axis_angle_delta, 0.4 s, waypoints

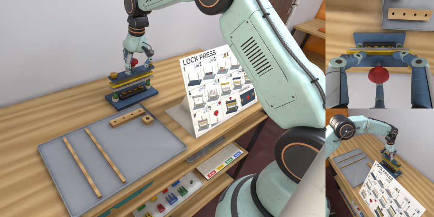R 648 0 156, 10 1 -100, 44 90 5, 70, tips 0 -43 147, 37 22 147, -37 21 147. Base. Camera -29 428 612, 57 -52 -64, -61 -79 9

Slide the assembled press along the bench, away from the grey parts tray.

position: 0.0 0.0 -2.4; rotation: 0.07 -1.00 -0.01 2.3; gripper: 7.0; thumb: 0.0 -0.1 0.0; index: 0.0 0.0 0.0; middle: -0.1 0.1 0.0
base: 0.0 0.0 0.0
